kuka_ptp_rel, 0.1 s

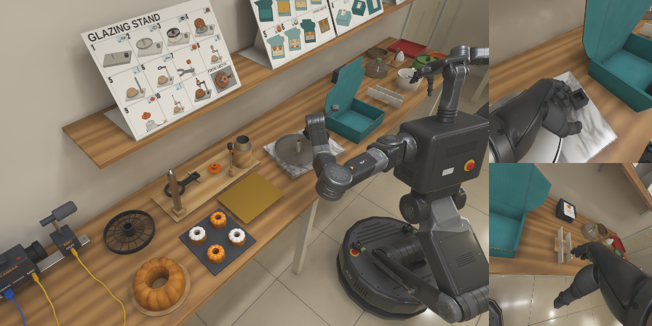R joints 15 139 40 131 114 -61 67, 400 -175 192, 0 0 -100, 100 0 0, 96, tips 15 -12 123, 21 106 124, 4 106 125, -13 107 122, -28 104 102. L joints 90 113 -66 132 113 -55 33, 362 338 52, -11 -52 -85, -99 -6 16, 48, tips 15 -13 124, 24 -87 125, 6 -64 121, -10 -40 66, -21 -39 60. Torso joints 114. Base. Camera -597 1042 987, 68 -24 -69, -33 -94 0

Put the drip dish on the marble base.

R: PTP_REL {A1 -0.05, A2 0.01, A3 -0.02, A4 -0.04, A5 -0.02, A6 0.02, A7 -0.03}
L: PTP_REL {A1 -0.32, A2 -0.94, A3 0.26, A4 -0.66, A5 -0.42, A6 -0.05, A7 0.36}
L: GRIP(37.2)
L: SET_middle({middle_x 1.1, middle_y -4.6, middle_z 1.0})
